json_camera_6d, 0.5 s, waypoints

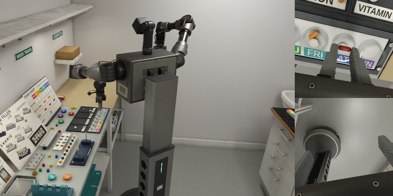R 101 -330 2332, -5 91 41, 81 -20 54, 110. L -378 84 2179, -5 91 40, 6 -40 91, 21. Base. Camera 1932, 5 -91 -41
{"right": {"position": [0.101, -0.330, 2.332], "rotation": [-0.578, -0.358, 0.733, 0.814, -0.200, 0.545], "gripper": 0.110}, "left": {"position": [-0.378, 0.084, 2.179], "rotation": [-0.997, -0.068, 0.031, 0.056, -0.401, 0.915], "gripper": 0.021}, "base": [0.000, 0.000, 0.000]}

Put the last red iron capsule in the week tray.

{"right": {"position": [0.100, -0.330, 2.331], "rotation": [-0.578, -0.358, 0.733, 0.815, -0.200, 0.544], "gripper": 0.110}, "left": {"position": [-0.379, 0.084, 2.179], "rotation": [-0.997, -0.069, 0.033, 0.058, -0.401, 0.914], "gripper": 0.036}, "base": [0.000, 0.000, 0.000]}
